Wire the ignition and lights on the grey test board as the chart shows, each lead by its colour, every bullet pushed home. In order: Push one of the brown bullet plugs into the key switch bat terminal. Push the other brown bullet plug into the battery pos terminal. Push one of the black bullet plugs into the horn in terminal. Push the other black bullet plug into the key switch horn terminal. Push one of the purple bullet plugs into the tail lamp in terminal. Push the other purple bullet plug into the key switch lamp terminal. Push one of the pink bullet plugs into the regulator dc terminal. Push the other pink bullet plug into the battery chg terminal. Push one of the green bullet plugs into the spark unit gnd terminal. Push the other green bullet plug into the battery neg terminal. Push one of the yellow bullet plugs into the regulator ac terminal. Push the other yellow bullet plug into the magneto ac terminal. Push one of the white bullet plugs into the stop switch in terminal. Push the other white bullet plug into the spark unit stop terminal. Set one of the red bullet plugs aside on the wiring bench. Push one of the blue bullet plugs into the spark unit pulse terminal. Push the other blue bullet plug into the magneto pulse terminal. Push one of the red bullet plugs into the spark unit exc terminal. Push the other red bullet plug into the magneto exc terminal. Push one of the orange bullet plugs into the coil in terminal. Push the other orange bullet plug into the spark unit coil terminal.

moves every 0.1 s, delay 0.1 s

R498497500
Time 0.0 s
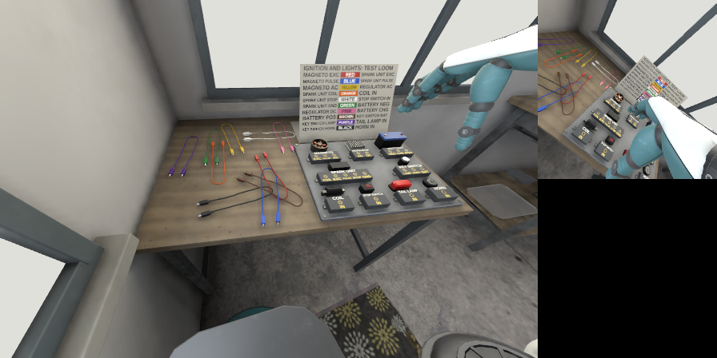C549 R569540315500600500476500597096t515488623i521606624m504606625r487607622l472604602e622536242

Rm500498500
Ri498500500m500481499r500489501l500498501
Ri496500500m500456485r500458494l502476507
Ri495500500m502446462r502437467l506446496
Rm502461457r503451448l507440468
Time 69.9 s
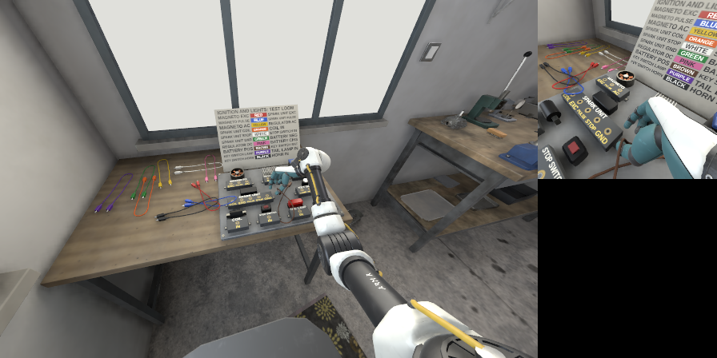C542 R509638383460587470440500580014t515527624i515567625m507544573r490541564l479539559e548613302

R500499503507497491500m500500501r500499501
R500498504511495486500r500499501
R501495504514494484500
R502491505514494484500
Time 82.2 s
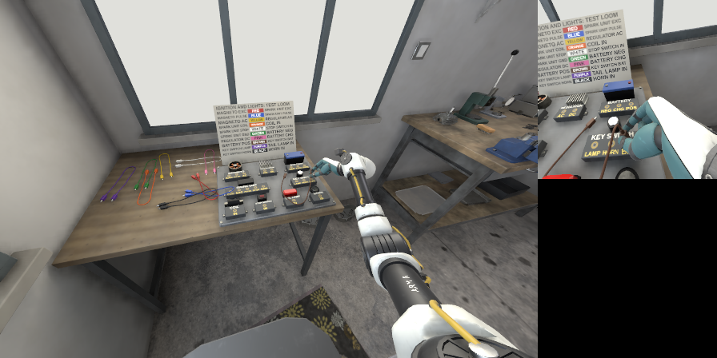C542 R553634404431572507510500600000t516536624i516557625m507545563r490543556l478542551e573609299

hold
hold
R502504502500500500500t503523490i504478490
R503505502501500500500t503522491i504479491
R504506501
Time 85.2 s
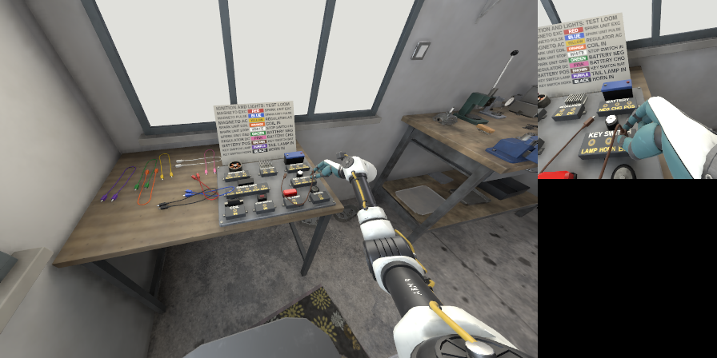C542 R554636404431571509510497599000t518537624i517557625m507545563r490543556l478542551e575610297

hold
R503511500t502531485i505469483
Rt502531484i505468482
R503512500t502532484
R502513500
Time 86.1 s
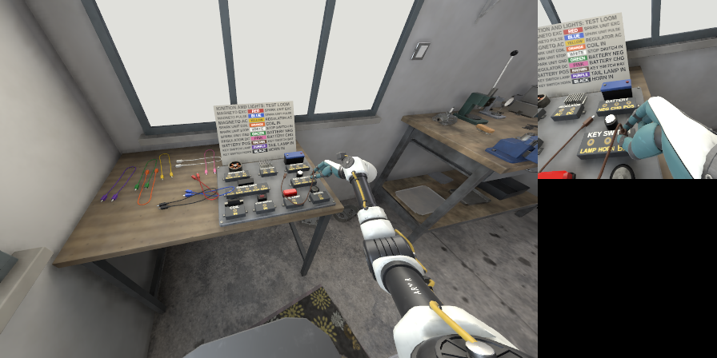C542 R554636404430571510510496599000t518537624i517557625m507545563r490543556l478542551e575610298

hold
R502511500t500528487i505471485
R502509501t499525489i504474487
R501507502t499522490i504476489
R501506503t498521491i504478490
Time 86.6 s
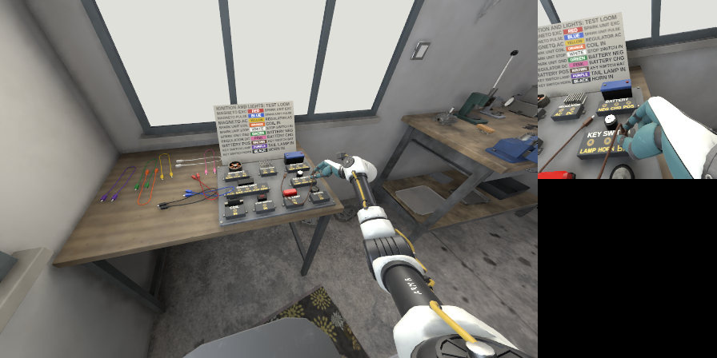C542 R555636404431571509510497599000t518537624i517557625m507545563r490543556l478542551e575610298

R501505502t498520492i504479491
Rt498519492i504480491
Rt498519493i504480492
Rt498518493i504481492
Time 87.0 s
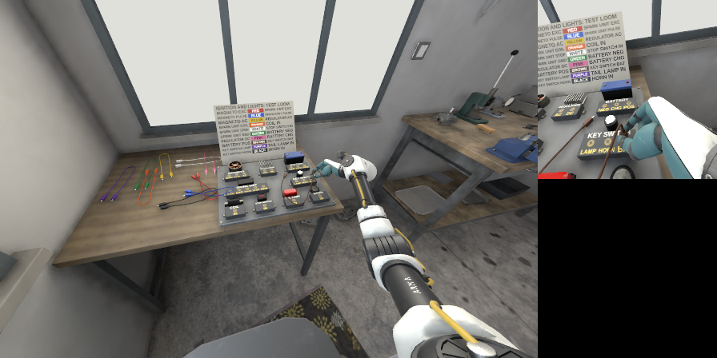C542 R554636404431572509510498599000t517537624i516557625m507545563r490543556l478542551e574609298

Ri502481492
Ri498482492
R501502503
hold
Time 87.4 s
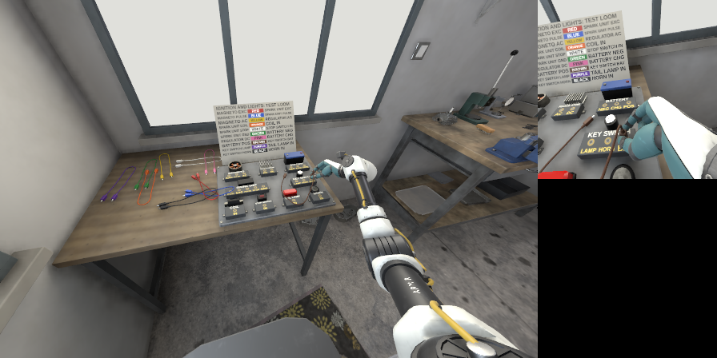C542 R554636404431572508510498600000t516536624i517557625m507545563r490543556l478542551e574610298

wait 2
Rt500513496i502487495
R502506502t500504499i501496499
Rt500499500i500501500
R502506502t500497500i500503500
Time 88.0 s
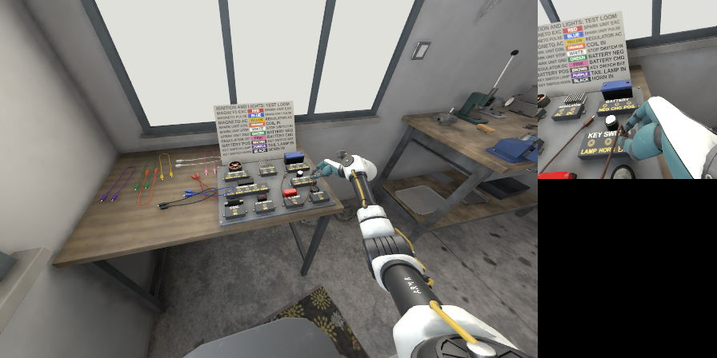C542 R554636404431572508510498600001t515536624i516558625m507545563r490543556l478542551e574609298

Ri499503500
Rt500498500
R501502502m500500502r500499501l500499501
Rt500498500i500501500r500499502l501498503
Ri500501500m500499507r500498506l501498505
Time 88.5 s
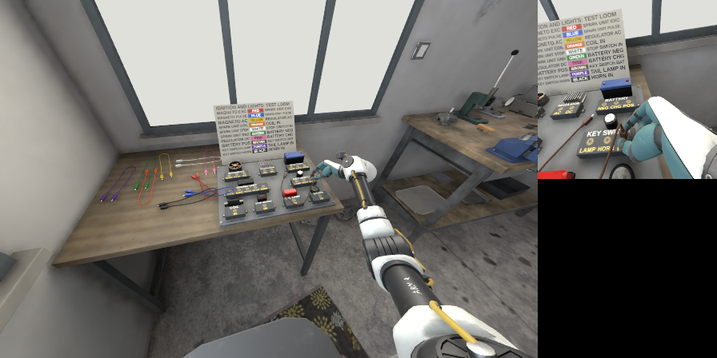C542 R554637403431572508510498600006t515532624i515561625m507545563r490543556l478541551e574610298

R501501503i500501500m500499504r500499504l500499503
R501499503m499499507l500500502
R501495503m499500505r500498503l500500502
R500491503m500500505
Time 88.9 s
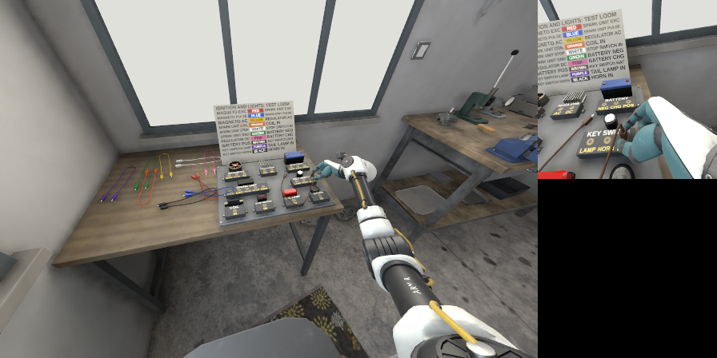C542 R554636404431572508510498600007t515531624i515563625m507543569r490541561l478539555e574610298

R500488503r500499503
R500489503l501500502
R501493503
Rr500501501l500500502
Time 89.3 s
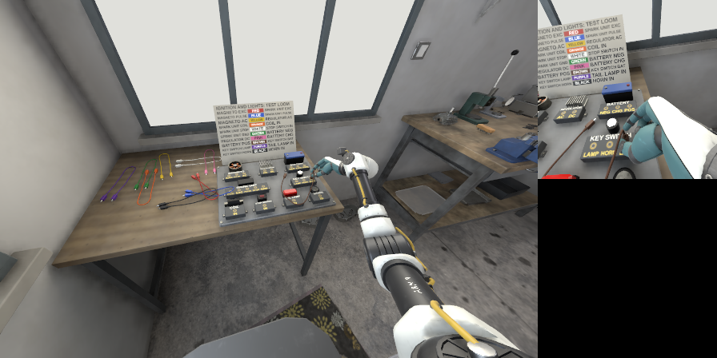C542 R554632404431572508510498599007t515531624i515563625m507543574r490539564l479539558e575609298

Rr500501501l500500501
hold
Ri500499500
R500503502t499503500i500495500
hold
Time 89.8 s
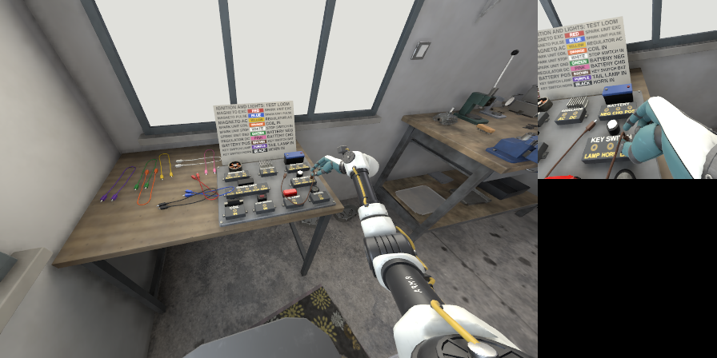C542 R554631404431572508510498600007t515531624i516562625m507543574r490540566l479539559e575609298

R500504502t500503500i501495500
R501504503t500503500
R501505502t500503500i500499500
R501505502t501504499i501494498
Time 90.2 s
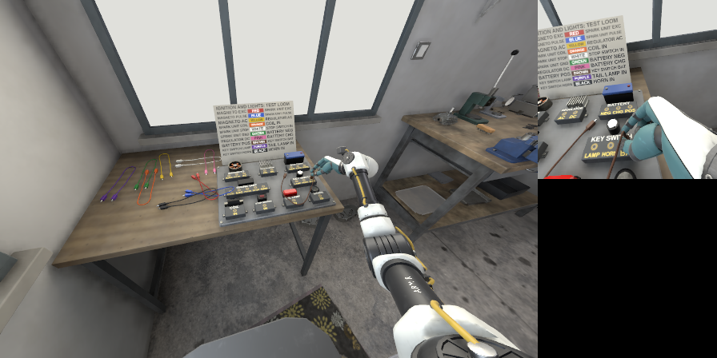C542 R554632404431572508510498600000t515535624i516557626m507543574r490540566l479539559e575609298

R501506501t501506498i501491497m500500497r500501498l500500498
R501507501t500504499i501494498r500500497
R502509501t500505498i501495498m500500497r500500497l500500497
R502511501t500507498i501494498m500500497r500500497
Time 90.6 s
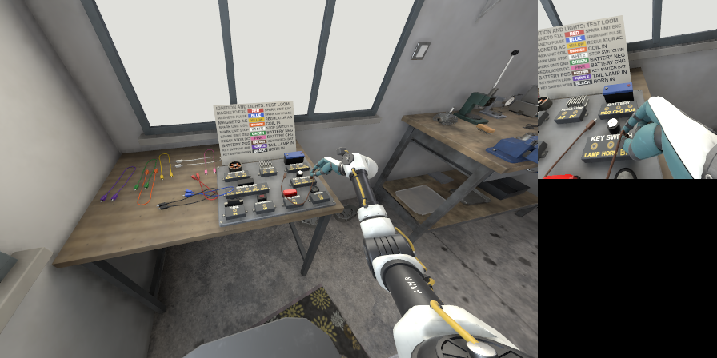C542 R554632404431572509510498599000t516536624i517554625m507543572r490540563l478539558e575609298

R502513500t499508498i500493498l501501498
R502515500t499508497i501491497m500500498r500501498
R502517500t499510497i501490497
R502519499t499508498i501493498
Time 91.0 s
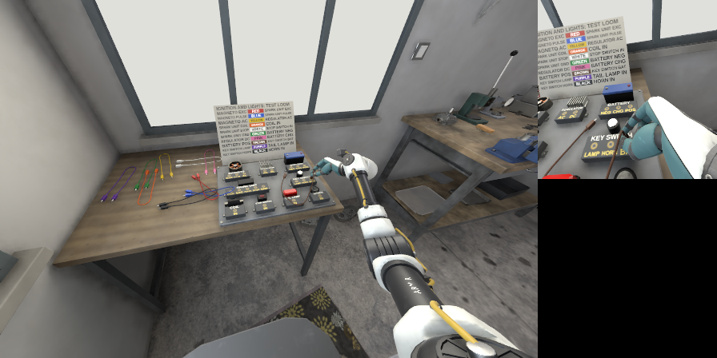C542 R554633404430571509510496599000t517536624i517553624m507543569r490541561l479540555e575609298

R501519499t499510497i501492497m500500499l500500499
R502519499t499512496i501491496
Rt499512496i501489496m500501498r499501498l500500499
Rt499513495i502488495m500500497l500501498
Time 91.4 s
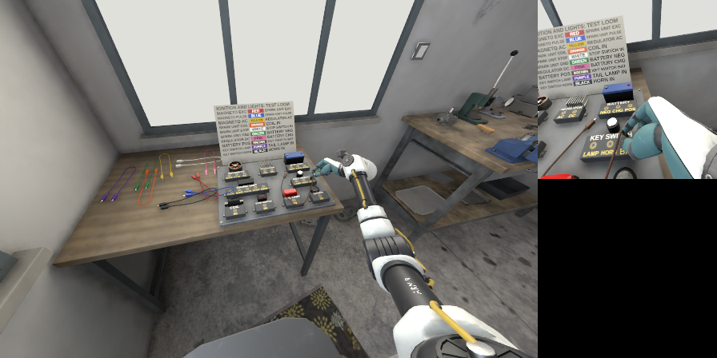C542 R554634404430571510510496599000t517537624i517553625m507544568r490541560l479540554e575610298

Rt499513496m500500497r500501497
R501502503500500500500t499512496m500500497l500501498
R501502503i501489496m500501498r500501498
hold
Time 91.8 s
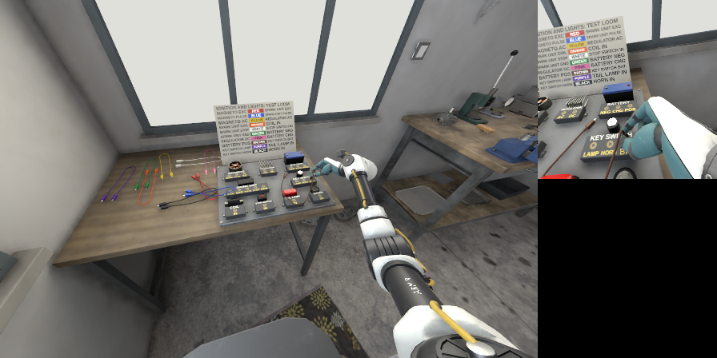C542 R554633404430571510510496599000t517537624i517553625m507544564r490542557l478542552e575610298

Rl500500499
hold
R501502502500500500500
hold
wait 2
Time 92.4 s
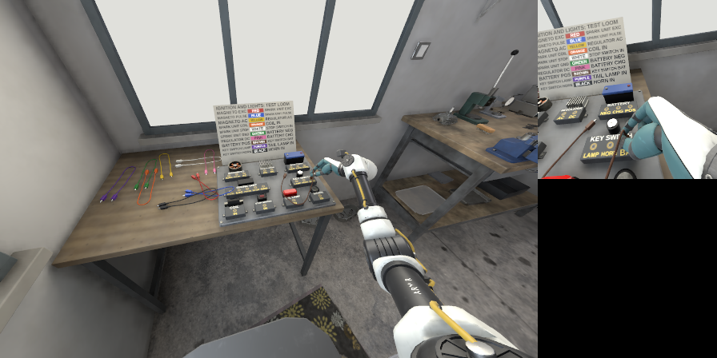C542 R553633404430571510510495599000t516537624i517553625m507545563r490543556l478542551e575610297

hold
Rt500506498i501495498m500500502r500499502l500499501
Rt499498500i499504500m500500504r500499504l501498505
Rt499493501i499510501m500499506r500499505l500499505
Rt499493501i499511501r500499504l501499504
Rt499493501l500500502
Rt500498500i500503500m499500502r500500502l500500502
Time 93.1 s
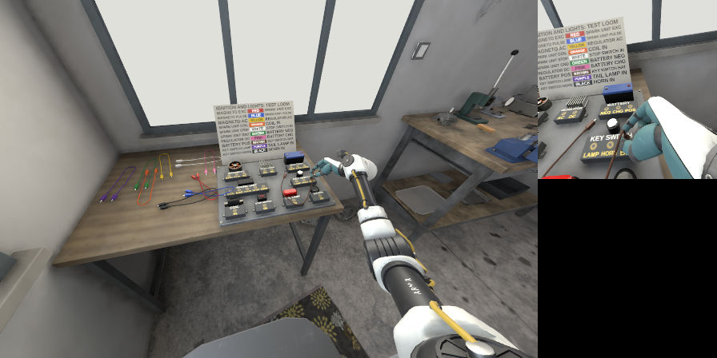C542 R553633404430571510510496599006t515532624i516561626m507544569r490541562l478540556e575610297

Rr500500502l500500502
R501503502m500500502r500500502
R503509500498500500500i499500500m500500502r500500502l501500501
R505513498497500499500m500500502l501500501
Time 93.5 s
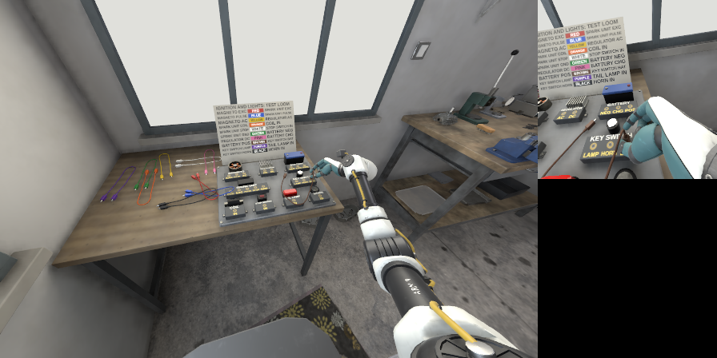C542 R553634404430571510510496599009t515530624i516564626m506544572r490541564l478539558e575610297

R507507498m500500502r500499501
R509496500i500499500r500499501
R512483502m500500501
R513475502
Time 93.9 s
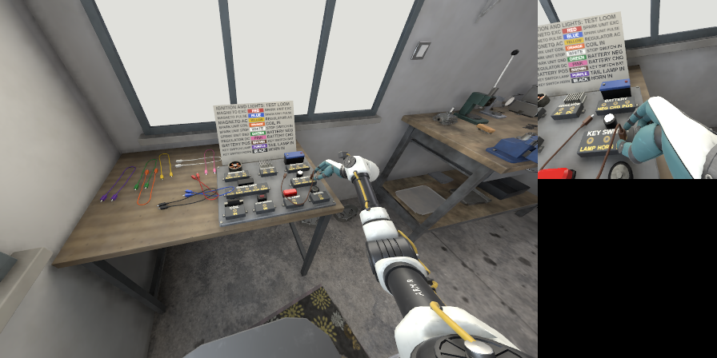C542 R556634402431572508510498599009t515530624i515564626m506544574r490540566l479539559e576610296

R513466502499498498500
R509463502499496496500
R502463504499492491500
R493468505500488487500
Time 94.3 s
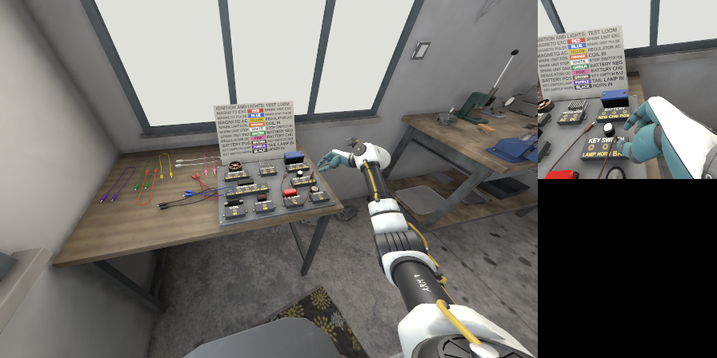C542 R560621402433574506507498600009t515530624i515564626m506544574r490540566l479539559e580605298

R483474507501483481500
R477483507502479477500
R471490507504476474500
R469496506507474472500
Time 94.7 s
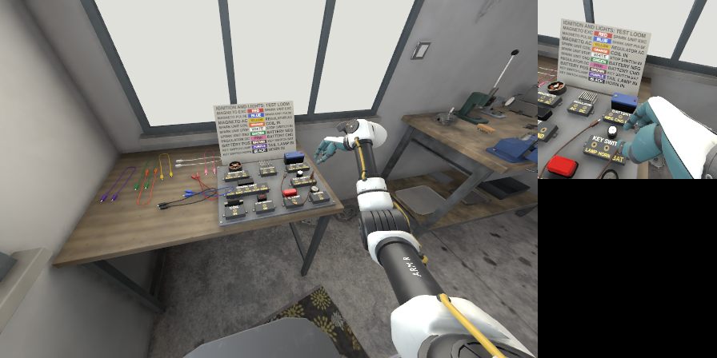C542 R554612403455589494482498598009t515530624i515564626m506544574r490540566l479539559e571597308

R468500506510474472500
R468502505512474473500
R468505504514473475500
R469506503516473476500
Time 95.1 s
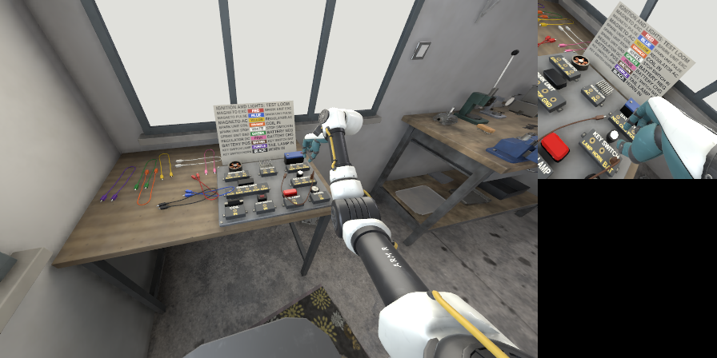C542 R542612405494600498449499586009t515530624i515564626m506544574r490540566l479539559e555593315

R469508502519473478500
R469511502521473479500
R471514502522474482500
R474515502522476485500
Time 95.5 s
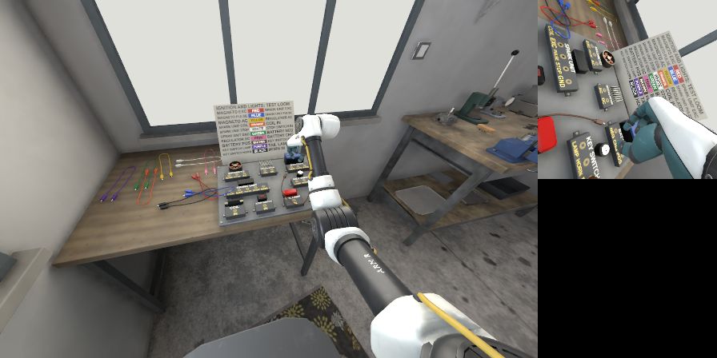C542 R531614406520595526421500561009t515530624i515564626m506544574r490540566l479539559e543600312

R479514501519479489500
R483513501516483492500
R489510501512488495500
R493508502508492497500
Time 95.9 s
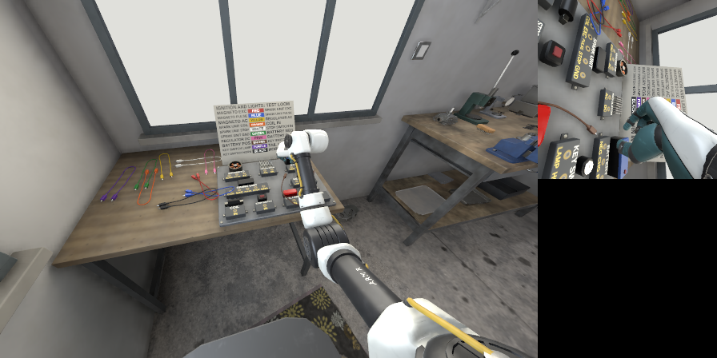C542 R523618407523581554408500538009t515530624i515564626m506544574r490540566l479539559e539609305

R497504502
hold
hold
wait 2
R501507503t500498500i500503500
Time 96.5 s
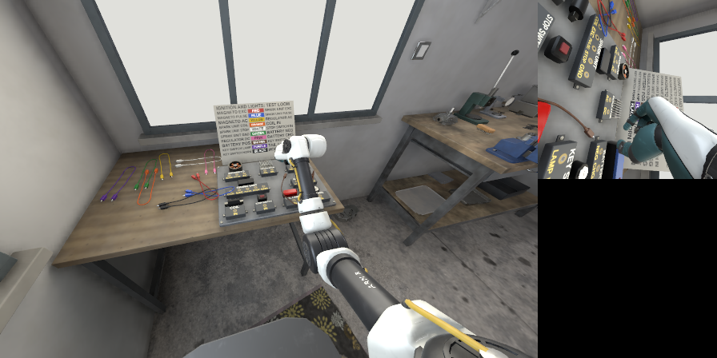C542 R522619408521578559406500534009t515530624i515564626m506544574r490540566l479539559e538612303

R501514504
R502525505t500498500i500502500
R502533507
R502539508499500500500
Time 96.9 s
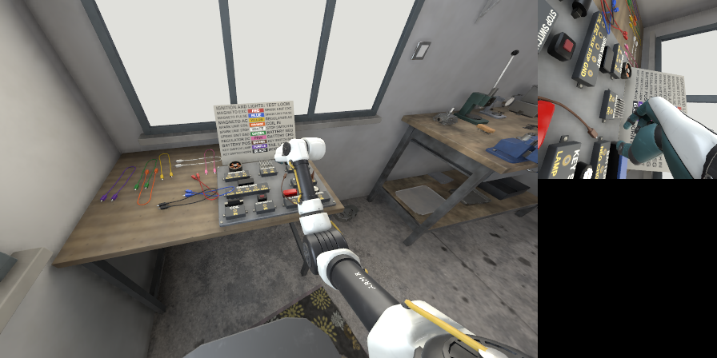C542 R522624409521578559406500534012t515528624i515566626m506544574r490540566l479539559e539613303

R502539509
R502534507
R502528506
R501519504
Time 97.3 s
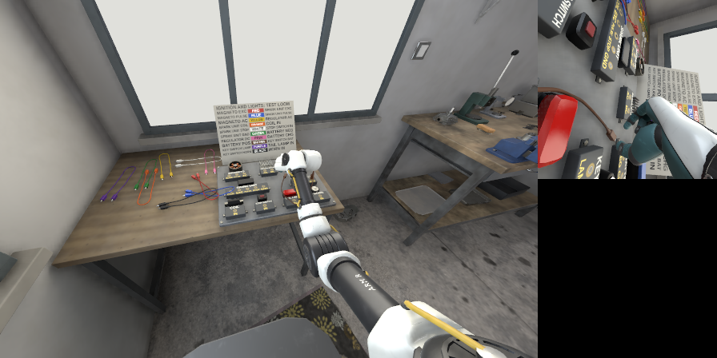C542 R522638411521579558406501534013t515527624i515566626m506544574r490540566l479539559e539614302

R501514503
R501509503
R501507503
hold
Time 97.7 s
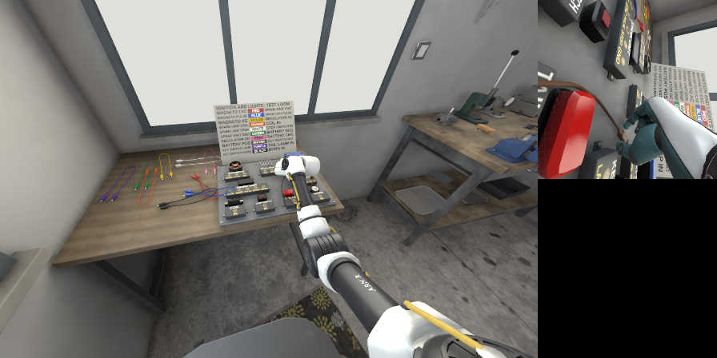C542 R523644412521579558406501534013t515527624i515566626m506544574r490540566l479539559e539614301

hold
Rt500506500i500495500
hold
Rt500505500i500494500
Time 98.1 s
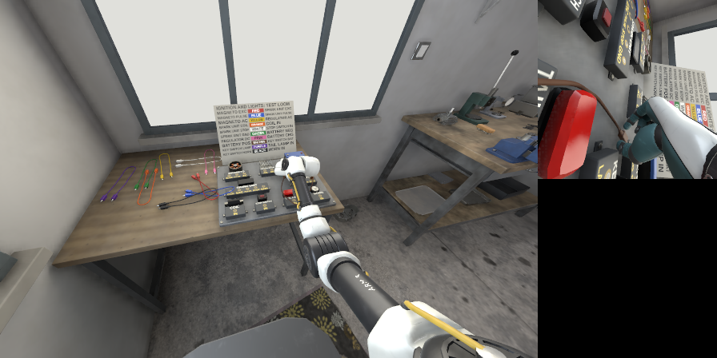C542 R523644412521579558406500534009t515530624i515565626m506544574r490540566l479539559e539614302

Rt500504500i501493500
Rt500504500i501492499
Rt500504500i501491499
Rt500501500i501494499
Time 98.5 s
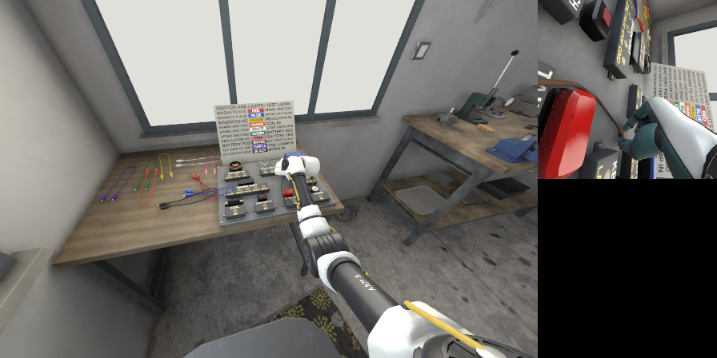C542 R523644412521578558406500534002t515535625i515559626m506544574r490540566l479539559e539614302

Rt501506498i502491497m500500499r500500499
Rt501512496i502487495m500500497r500500497l500500497
Rt502516494i503484494
Rt501515495m500500497r500500497
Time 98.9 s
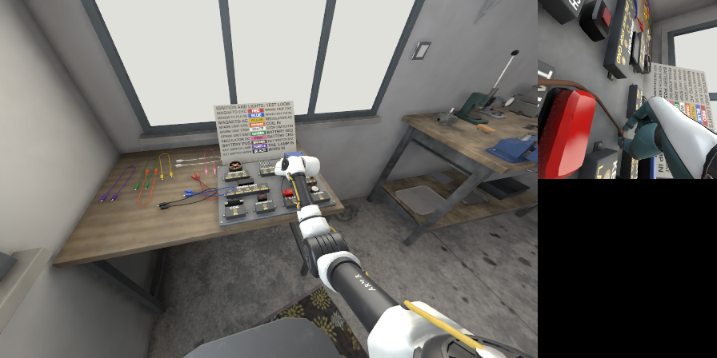C542 R523644412521578558406500534000t515536624i516558626m506544572r490540564l479540558e539614302

Ri503484494m500500497r500500497l501501498
Ri503483494m500500497r500500497l501501498
Rm500500497r500500497l501501498
Rm500500497r500500497l500500498
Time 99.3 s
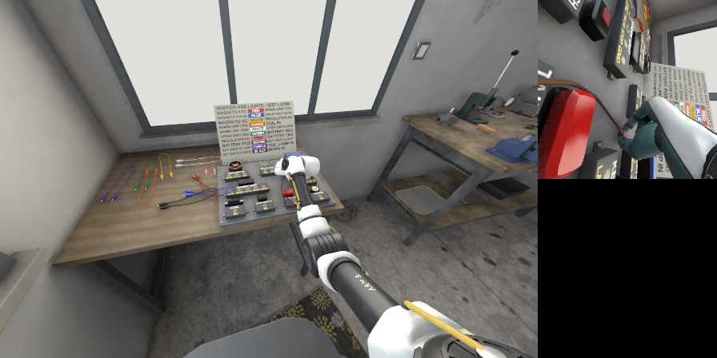C542 R523644412521578558406500534000t515536624i517558626m506544568r490540560l479540555e539614302

hold
R501504501t503521492i503477490m500500497r500501498l500500498
R501502501t504526489i504472487m500500497l500501498
R501498500i504471486
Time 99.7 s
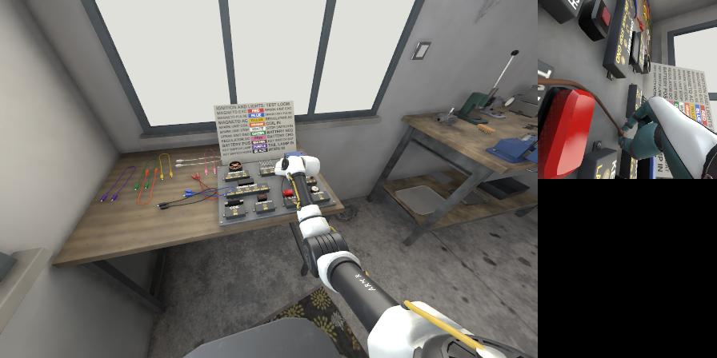C542 R523644412521578558406500534000t515537624i517558626m506544565r490541558l479541552e539614302

R501491501m500501498r499501499
R501480502t503520492i503479491l500501499
R502471503499502501500t502513496i501486495r500501499
R503465503497505504500t503513496r500501499
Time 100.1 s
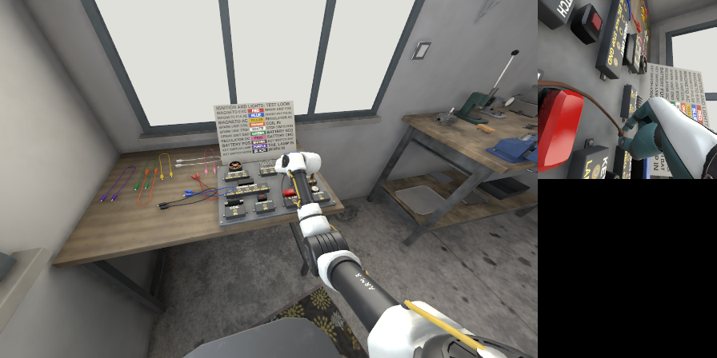C542 R523638412521579558406501534000t515536624i516557626m506545563r490542557l478542551e539613302

R505460504496509506500r500502499
R508460505494514509500
R511461506492520513500
R513466507490524517500
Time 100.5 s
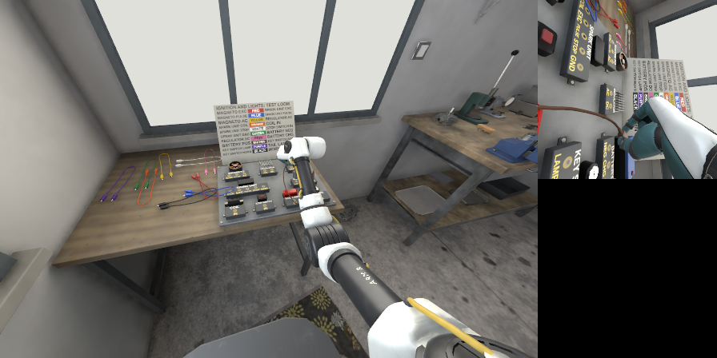C542 R525623413521584550412494547001t516536624i516557626m506545562r490543556l478542551e539609306

R514472508490527520500
R515478509491528521500
R514482510492529521500
R514486510492528521500
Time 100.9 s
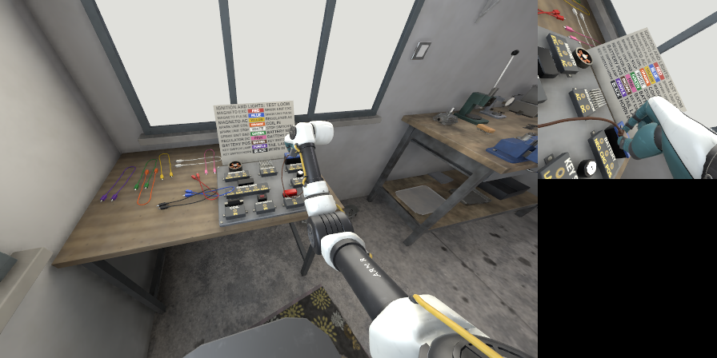C542 R530612414512594533439481577001t516536624i516557626m506545562r490543556l478542551e541603310

R514488511493528521500
R515491511495527522500
R515493512496527522500
R515496512496527522500
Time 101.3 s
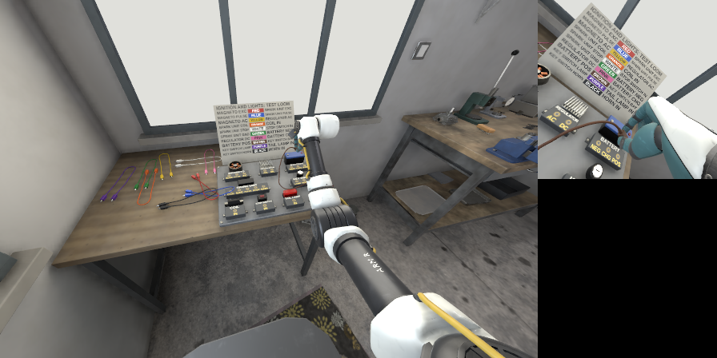C542 R535607417494597523478476595001t516535625i516557626m506545562r490543556l478542551e543599313

R515497513496527522500
R516500513498527523500
R517502514499527524500
R519507514499527525500
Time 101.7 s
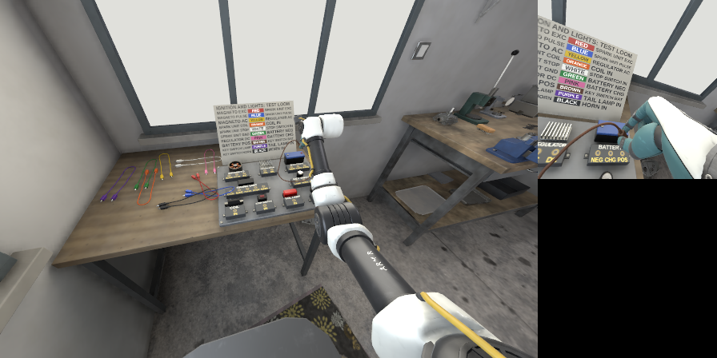C542 R540606422473593526520479596001t516535625i516557626m506545562r490543556l478542551e545597313

R520511514500527525500
R519517513501526523500
R516523512502523520500
R513528510502518516500
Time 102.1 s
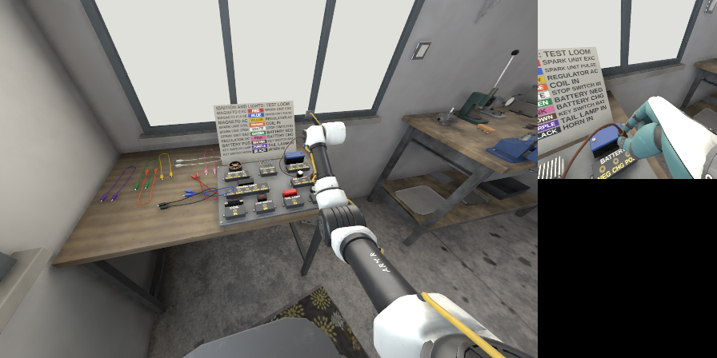C542 R546610427456581540557491581001t516535625i516557626m506545562r490543556l478542551e548599313

R511533508502514513500
R508536506501509509500
R505535505
R502532504500501501500
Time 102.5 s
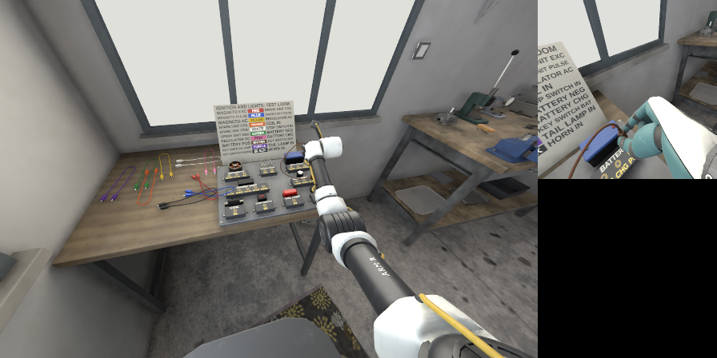C542 R550621429451572549571500570001t516535625i516557626m506545562r490543556l478542551e548602310

R501528503
R501521502
R501515502
R501509503
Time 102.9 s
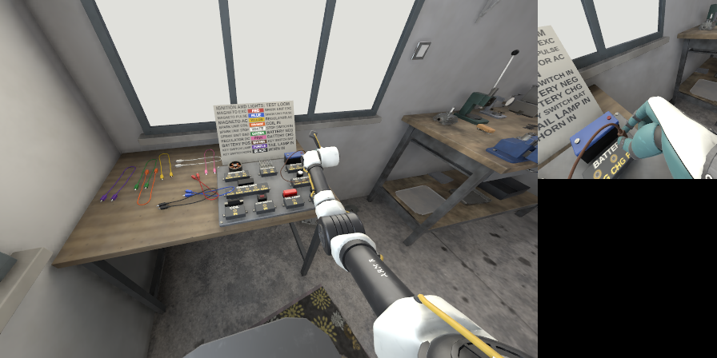C542 R550631429451572550571500570001t516535625i516557626m506545562r490543556l478542551e548603310

hold
R500501503
hold
hold
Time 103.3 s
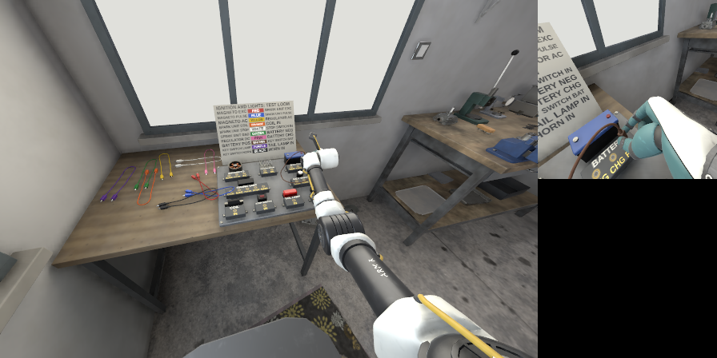C542 R550632429451572550571500570001t516535625i516557626m506545562r490543556l478542551e548603310

R501504502t501513496i502487496
R501506502t501512496i502489496
R501508502t501510497
R501508503i502490497
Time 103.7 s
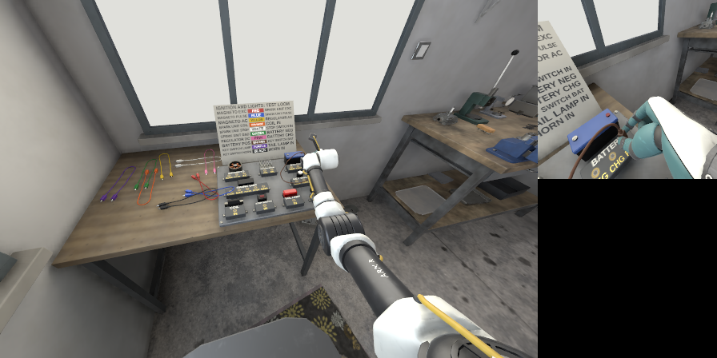C542 R550633429451572550571500570001t515536624i516557626m506545562r490543556l478542551e548604310

R501508503t501509497
R501506503i501491497m500500501r500500501l500499501
Rr500499501
hold
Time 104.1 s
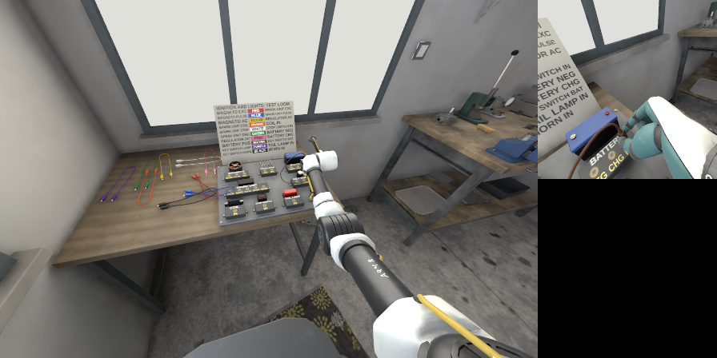C542 R550635430451572550571500570001t515535624i516558626m506545563r490543556l478542551e547603310

Rt501510497i501490497
Rt501511496i502488496
Rt501512496i502487496r500501499
R501504502t502518494i503481493
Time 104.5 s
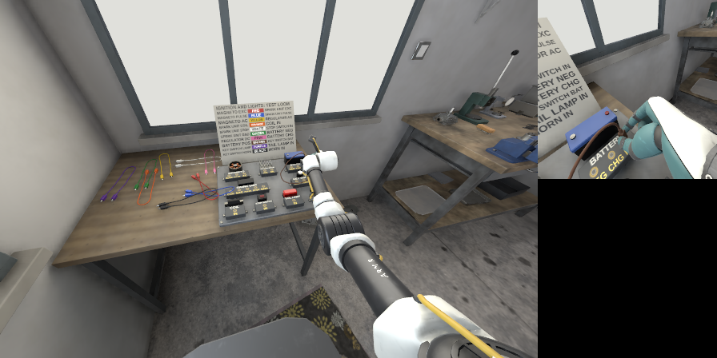C542 R550635429451572550571500570001t515536624i516558626m506545563r490542557l478541551e547604310

R501504501501500499500t502522492i504477491
R501505500i504477490
R501506499501500499500m500500499l501501499
R502507500501500499500
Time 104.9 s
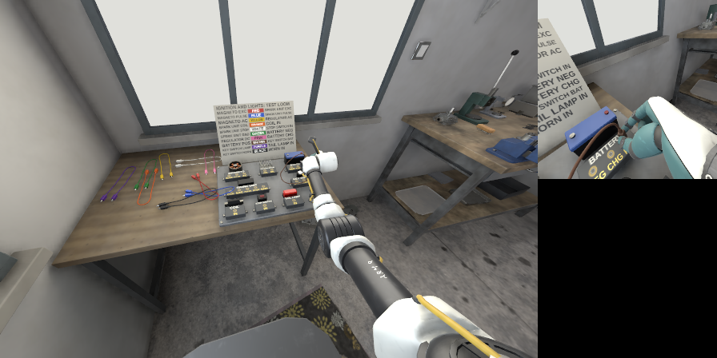C542 R551635429452572551571498570000t516536624i518557626m506545563r490543556l478541551e548605309

R502507500
hold
hold
Rt503522491
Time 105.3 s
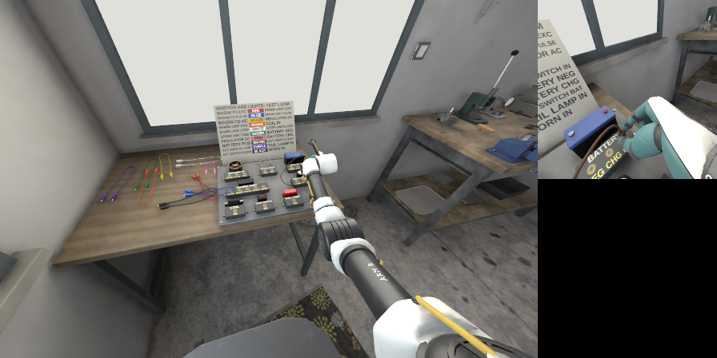C542 R551636428453571552571497570000t516536624i519557626m506545562r490543556l478542551e548606308

hold
hold
R502507501t505528487i503471485
R502509500t505530486i503469484
R501511500
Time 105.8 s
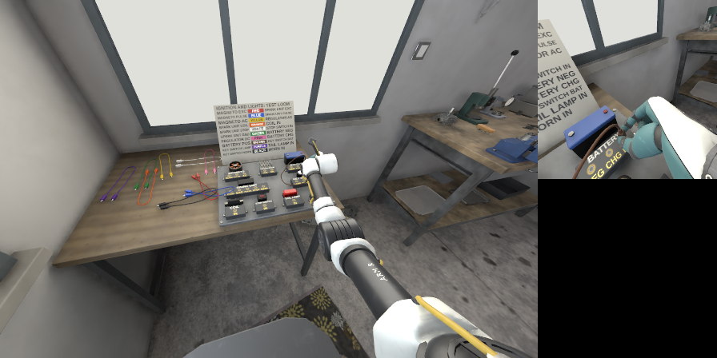C542 R551636428453571552571496570000t516537624i518557626m506545562r490543556l478542551e548607308

R500513499
hold
hold
hold
